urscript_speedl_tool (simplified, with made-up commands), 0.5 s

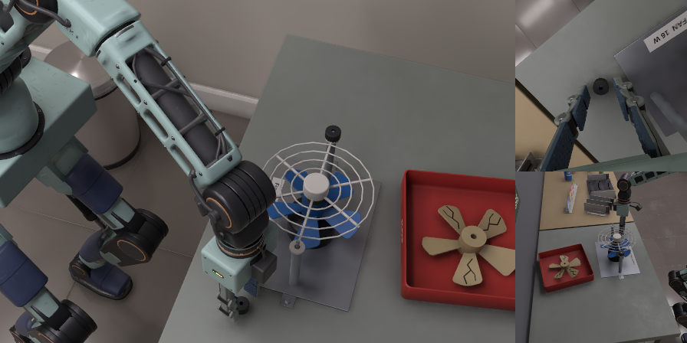R -20 981 460, -1 100 0, 60 0 80, 40. Base. Camera 1018, 0 82 58, 100 0 0

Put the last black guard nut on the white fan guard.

speedl(in_tool([-0.001, 0.000, 0.018, 0.00, 0.00, 0.00]), a=5)
rq_move(181)
set_base([0.000, 0.000, 0.000])
